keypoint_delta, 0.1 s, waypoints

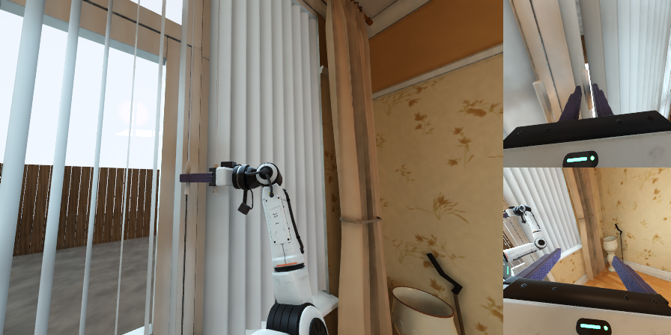R 397 194 -218, 14 15 98, 92 36 -18, 128. L -197 -16 525, -94 0 35, -35 0 -94, 29. Camera 1334, 0 -9 100, 100 0 0

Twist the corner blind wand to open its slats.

R500499500 L511500461515501552534501542
